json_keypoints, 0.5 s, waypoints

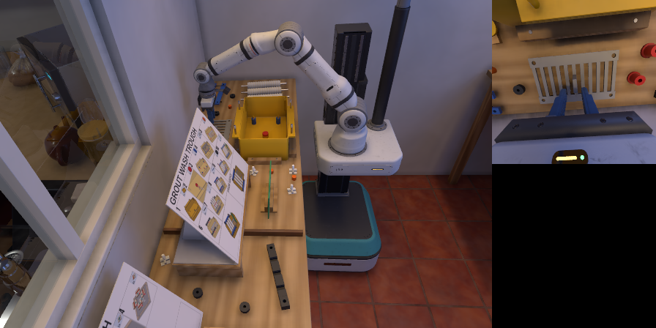R -8 -596 94, 0 1 -100, 100 0 0, 28. Base. Camera 1245 -277 964, -73 -11 -67, -8 99 -8
{"arm": {"points": [-7.1, -596.9, 214.3, -31.8, -596.2, 94.4, 16.5, -596.2, 94.2]}, "base": [0.0, 0.0, 0.000]}

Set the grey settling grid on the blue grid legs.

{"arm": {"points": [-4.5, -599.0, 154.3, -29.2, -598.5, 34.4, 19.1, -598.1, 34.2]}, "base": [-0.2, 0.0, 0.000]}
